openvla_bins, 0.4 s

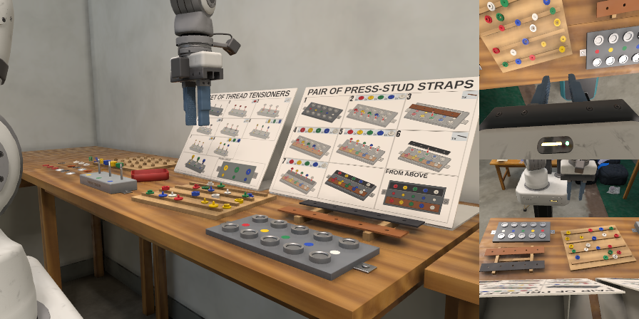R -82 -77 731, 2 99 13, 66 9 -75, 33. Camera 212, -2 -99 -13

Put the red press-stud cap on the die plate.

102 179 176 128 125 129 31
